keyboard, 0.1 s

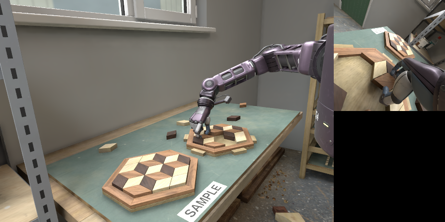R 121 323 782, 4 100 -6, -64 -2 -77, 21, tips 14 16 91, 14 61 92, 5 37 53, -9 36 47, -18 35 43. Base. Camera 359, -1 26 97, 100 5 0

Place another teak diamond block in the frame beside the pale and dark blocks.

> x15 thumb 0 -3 1 index 0 4 2
